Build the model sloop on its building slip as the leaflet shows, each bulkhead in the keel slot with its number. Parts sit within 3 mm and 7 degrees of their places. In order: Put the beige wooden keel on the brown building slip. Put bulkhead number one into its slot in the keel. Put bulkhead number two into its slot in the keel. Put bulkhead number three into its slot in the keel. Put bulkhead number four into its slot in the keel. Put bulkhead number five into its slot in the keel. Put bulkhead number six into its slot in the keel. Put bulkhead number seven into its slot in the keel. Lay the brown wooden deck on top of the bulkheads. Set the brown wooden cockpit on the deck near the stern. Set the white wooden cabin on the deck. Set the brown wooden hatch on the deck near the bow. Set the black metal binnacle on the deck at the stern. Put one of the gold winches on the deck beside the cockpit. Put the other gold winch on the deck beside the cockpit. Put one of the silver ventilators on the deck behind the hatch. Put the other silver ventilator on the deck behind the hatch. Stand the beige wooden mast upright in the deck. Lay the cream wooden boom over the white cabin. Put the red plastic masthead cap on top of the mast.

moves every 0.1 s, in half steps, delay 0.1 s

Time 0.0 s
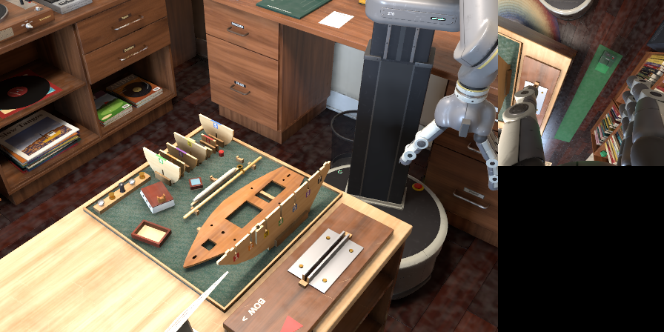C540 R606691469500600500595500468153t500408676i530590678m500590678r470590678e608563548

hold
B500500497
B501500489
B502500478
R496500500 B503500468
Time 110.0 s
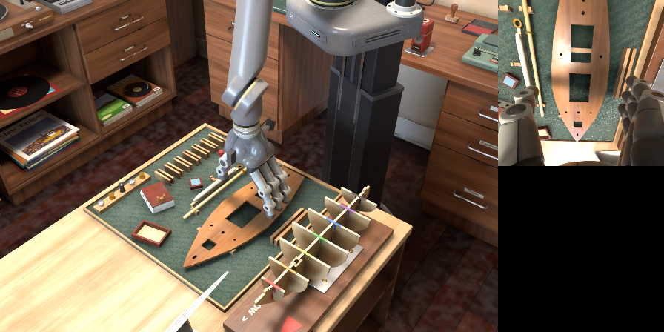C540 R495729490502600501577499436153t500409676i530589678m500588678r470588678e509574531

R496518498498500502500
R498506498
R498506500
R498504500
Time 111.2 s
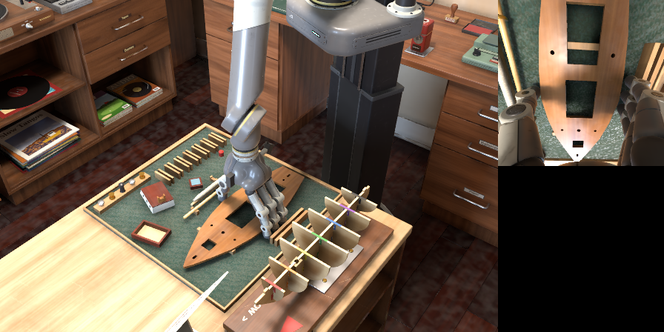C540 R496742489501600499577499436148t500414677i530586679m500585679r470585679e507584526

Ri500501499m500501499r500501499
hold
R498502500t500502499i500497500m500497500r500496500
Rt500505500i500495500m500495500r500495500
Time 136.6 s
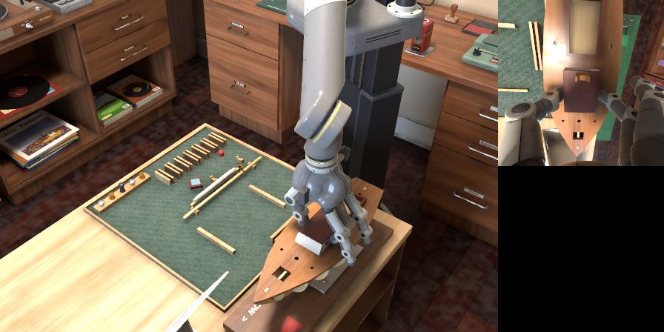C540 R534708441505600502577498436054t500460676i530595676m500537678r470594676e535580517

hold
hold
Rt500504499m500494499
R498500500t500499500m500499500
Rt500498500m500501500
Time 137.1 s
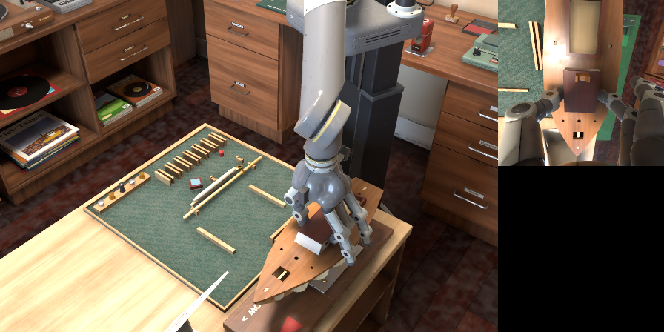C540 R534708441505600502577498436056t500459676i530595676m500538678r470594676e535580517

R498500498t500497500m500503500
R498500498t500497500m500504500
R498496498t500494500i500509496m500506500r500509496
R498474500t500495500i500516492m500505500r500517491
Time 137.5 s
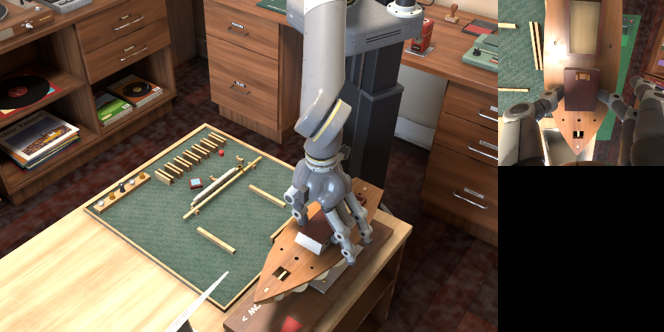C540 R534707440505600502577498436064t500455676i530596675m500542678r470596676e536580517

R498456500t500497500i500517491r500517490
R496468500i500516489r500515490
R496492498i500514489r500514490
Ri500511492r500511491
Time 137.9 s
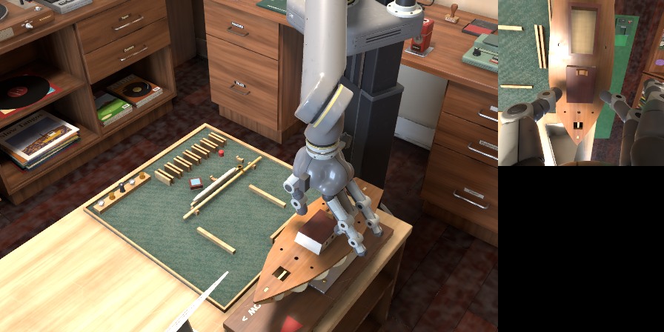C540 R534701441505600501577497436069t500453676i530617663m500545678r470617663e536576519

Ri500507495
Rt500499500m500501500
Rt500493503m500507502
Rt500478504m500522503r500501499
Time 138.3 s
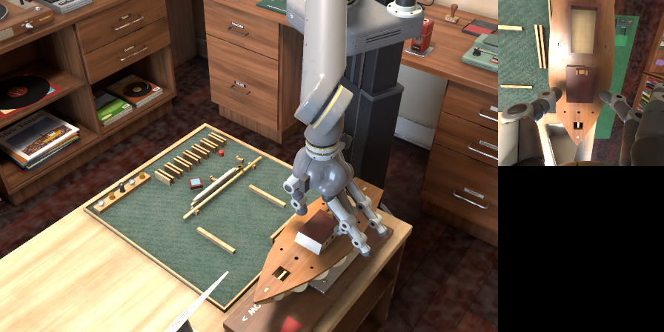C540 R534701441505600502577497436073t500451676i530624658m500547679r470624658e536576519

Rt500464502i500501499m500535501
R498502500t500463498m500534498
Rt500477497m500524497
Rt500489497
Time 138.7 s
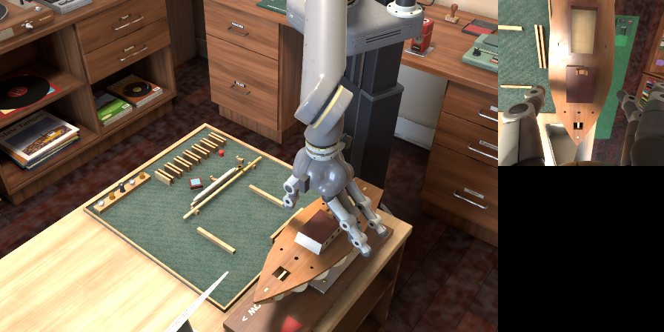C540 R534701441505600502577498436150t500413678i530623658m500586679r470624657e536576519

Rt500493498i500502498m500504499
Rt500496498
R494500504500502500500t500502499m500496500
R467490523500516500500t500512500i500502498m500488500
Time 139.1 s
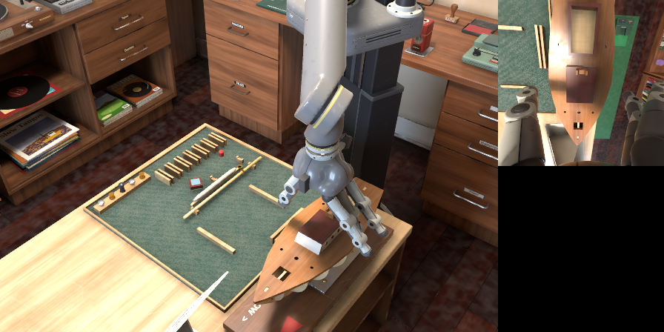C540 R534701441504600502576498435153t500409676i530623659m500589679r470624657e536576519

R439480546500534500500
R414480567500552500500t500510499m500490499
R402490579500564500500t500508499m500490499
R400502581500570500500t500507499m500489499e489452544
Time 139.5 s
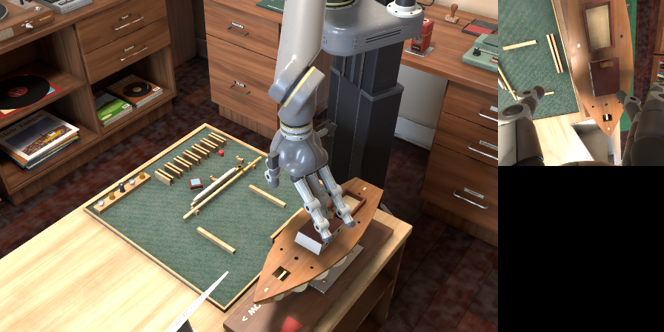C540 R517697455504600499548497412128t500422676i530622659m500574678r470624657e531566528

R400512583500572500500t500506500m500488500
R403522585500572502500t500507500m500487500
R407534585502572502500t500507500m500487501
R413546585502570500500t500508499m500488500
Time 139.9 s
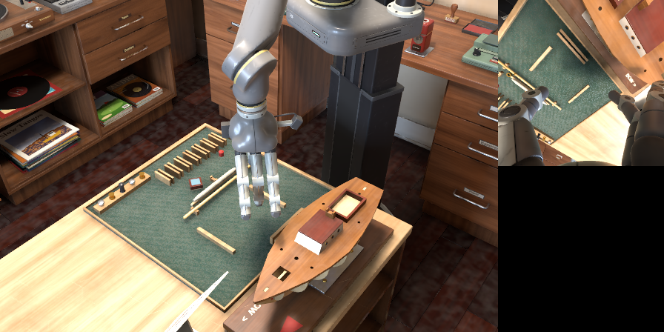C540 R496701474502600497494497400105t500430676i530622659m500558678r470624657e526561534

R415554586502570502500t500509499m500488499
R417560586502570502500t500509500m500488494
R423564584500570502500t500509500m500488488
R426568582500570502500t500510500m500487484
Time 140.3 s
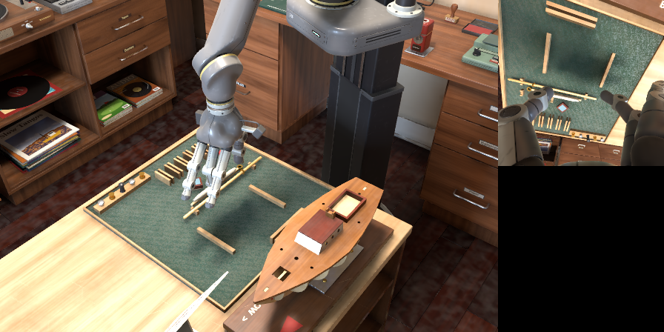C540 R479713493500600497442498418079t500440676i530622659m500542672r470624657e518565534

R427572584502570500500t500510500m500489488e466530491
R430574582502570500500t500510499m500497494e460536491
R434574578502568502500t500512491m500497498
R444562564502554502500t500512487
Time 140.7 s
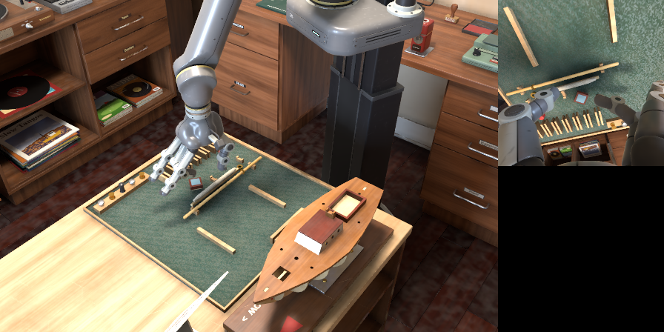C540 R464729511499600499408498460057t500452674i530622659m500532660r470624657e507575532

R461546545500536502500t500512484m500498500
R479526523500518502500t500509493
R494514506t500500503i500500499m500495499r500497503
R498508498t500497502i500502498m500499500r500501500
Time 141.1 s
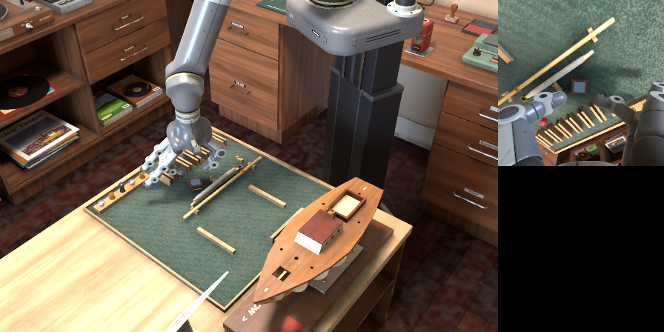C540 R459735518498600499403498476042t500464662i530621660m500530660r470624657e502580532

R498506498t500500496i500503497m500501500
Rt500503495r500501499
Rt500504497
Rt500499501m500498500r500501499
Rt500501500i500502498m500495498r500499500
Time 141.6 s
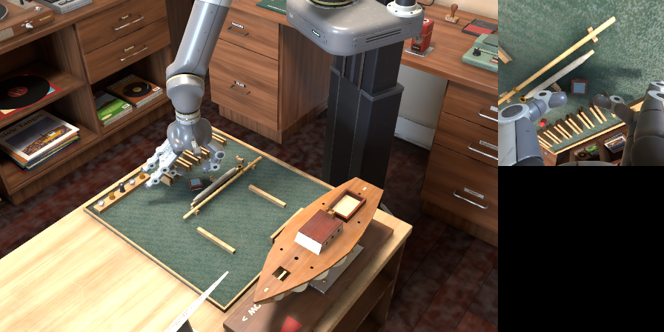C540 R459735518498600500403498476042t500465659i530620661m500530660r470623659e502580532

R498508498t500502499i500505496m500501500r500503497
R498532498
R498552500m500503501r500505496
R498546500r500505496
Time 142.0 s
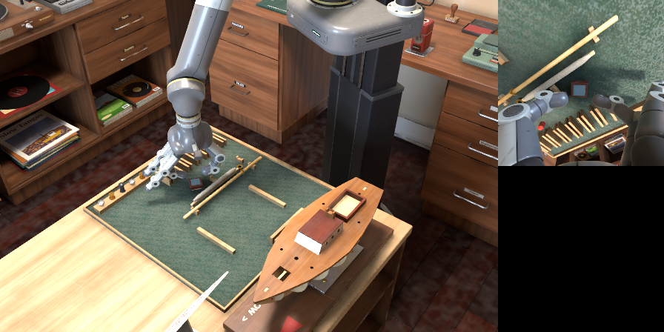C540 R459741518498600500403498476040t500467658i530622659m500530660r470622659e499584531

R496524498r500503497
R498510498r500501499
hold
Rr500503498
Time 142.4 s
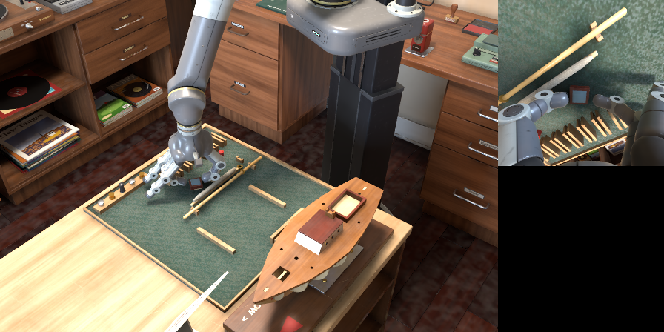C540 R459744518498600500403498476040t500467658i530623659m500530660r470623659e498587531

hold
Rt500505500m500496500r500501499
R498504500
R498506500t500505500m500495500
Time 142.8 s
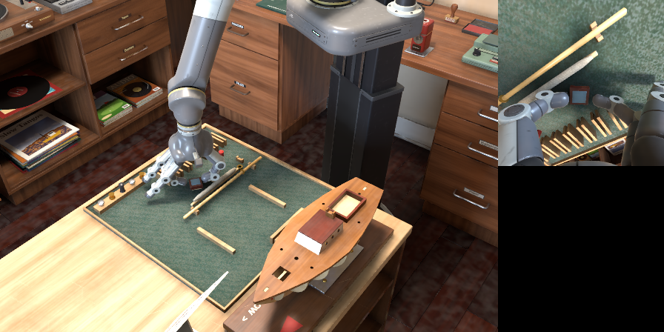C540 R459744518498600500403498476035t500470658i530623659m500528660r470625657e498587531

Rt500504500m500495500
Rm500496500
Rt500503500m500495500
Rt500499500m500499501
Rt500500499i500501499m500498499r500499501
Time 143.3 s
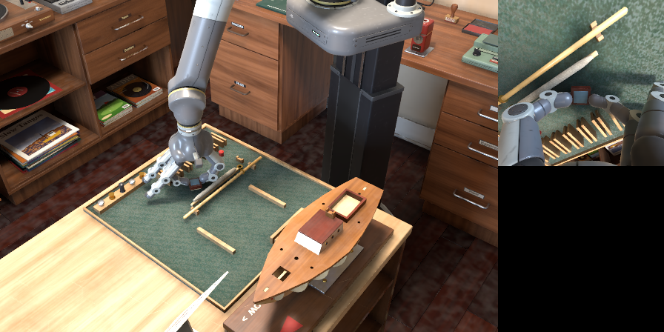C540 R459744518498600499403498476027t500473658i530623659m500523660r470625657e498587531

Rt500501498i500498501m500496498r500496504
R498502498i500496503r500494505
R498498498t500503499i500496503m500495498r500493506
R498494500t500504499i500497502m500494498r500494505
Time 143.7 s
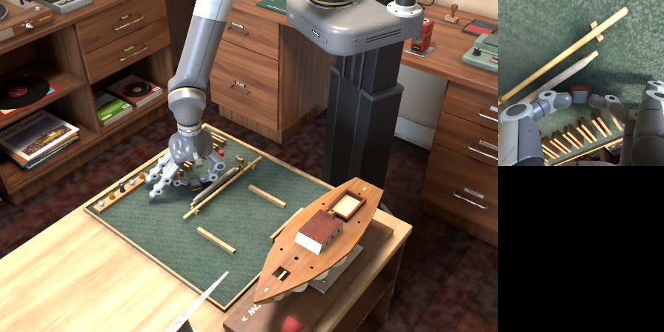C540 R459744518498600500403498476027t500473657i530615665m500522660r470617664e498586531

R498488494500498500500t500505499i500498501m500493498r500496503
R499472468500488500500i500499501m500492497r500496503
R502454438502474498500t500506498i500499500r500495503
R507440414504458498500r500496503
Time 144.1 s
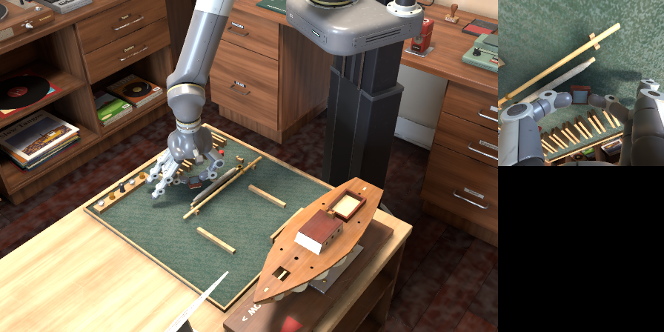C540 R460737511498600500406498466026t500473658i530609670m500522660r470612668e503583529

R505432402504448498500i500499500r500496503
R507432402504444500500i500493504m500491496r500495503
R507432402506442500500i500492505r500498501
R513434400506442500500
